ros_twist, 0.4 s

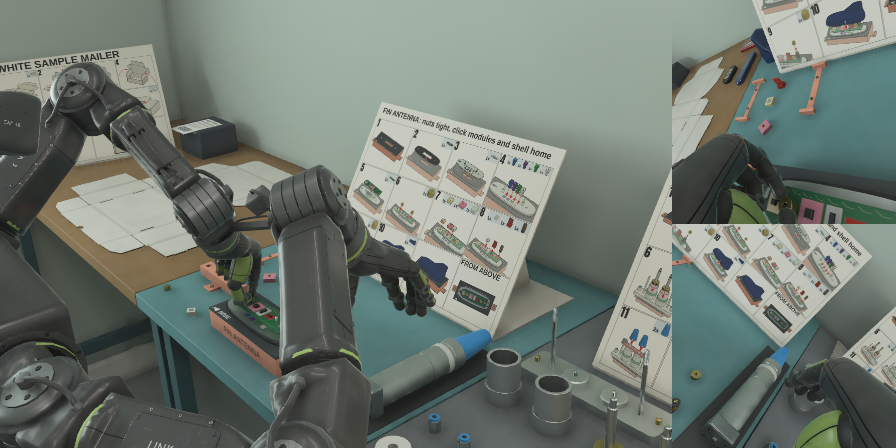R 409 -274 153, 0 1 -100, 98 18 1, 96, tips 15 -12 123, 21 106 124, 4 106 125, -13 107 122, -28 104 102. L 409 42 54, -3 0 -100, -74 -67 2, 2, tips 18 -34 107, 18 -58 108, 7 -44 65, -9 -40 58, -21 -40 53. Base. Camera -93 -928 641, 53 75 -40, 80 -59 -6

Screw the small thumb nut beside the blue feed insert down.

right_twist: {linear: {x: 0.000, y: 0.000, z: 0.000}, angular: {x: 0.00, y: 0.00, z: 0.00}}
right_gripper: {position: 0.096}
right_thumb: {thumb_x: 0.000, thumb_y: 0.000, thumb_z: 0.000}
right_index: {index_x: 0.000, index_y: 0.000, index_z: 0.000}
right_middle: {middle_x: 0.000, middle_y: 0.000, middle_z: 0.000}
right_ring: {ring_x: 0.000, ring_y: 0.000, ring_z: 0.000}
right_little: {little_x: 0.000, little_y: 0.000, little_z: 0.000}
left_twist: {linear: {x: 0.006, y: -0.002, z: 0.000}, angular: {x: -0.06, y: 0.02, z: -1.95}}
left_gripper: {position: 0.000}
left_thumb: {thumb_x: 0.000, thumb_y: 0.000, thumb_z: 0.000}
left_index: {index_x: 0.000, index_y: 0.000, index_z: 0.000}
left_middle: {middle_x: 0.000, middle_y: -0.003, middle_z: -0.005}
left_ring: {ring_x: -0.001, ring_y: -0.007, ring_z: -0.003}
left_little: {little_x: -0.001, little_y: -0.003, little_z: -0.004}
cmd_vel: {linear: {x: 0.000, y: 0.000}, angular: {z: 0.000}}
